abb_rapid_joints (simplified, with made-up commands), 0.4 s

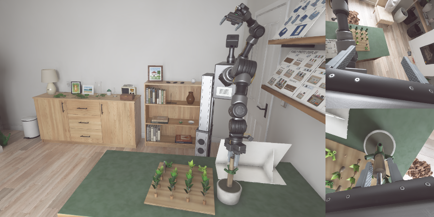R joints -44 118 -54 89 11 21 -118, 201 -749 1035, 0 0 -100, 75 -66 0, 36. L joints 154 -6 -38 77 -58 44 159, 32 -175 1772, -32 -74 -59, -93 13 35, 110. Torso joints 931. Base. Camera 248 -1785 1627, -39 87 -29, 91 41 1
T_ROB_R: MoveAbsJ [-43.7,118.5,-53.7,89.4,11.1,20.6,-117.9], v10, fine, tool0;
T_ROB_R: g_MoveTo 35.8;
T_ROB_L: MoveAbsJ [154.0,-6.3,-38.4,76.8,-58.3,43.9,158.6], v10, fine, tool0;
T_ROB_L: g_MoveTo 110.0;
Set_torso [931.3];
Set_base [0.0,0.0,0.0];

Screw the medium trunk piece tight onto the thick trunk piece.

T_ROB_R: MoveAbsJ [-30.2,113.9,-53.2,89.6,-4.3,20.9,-69.0], v150, fine, tool0;
T_ROB_R: g_MoveTo 0.0;
T_ROB_L: MoveAbsJ [153.9,-6.2,-38.3,77.0,-58.4,43.9,158.6], v10, fine, tool0;
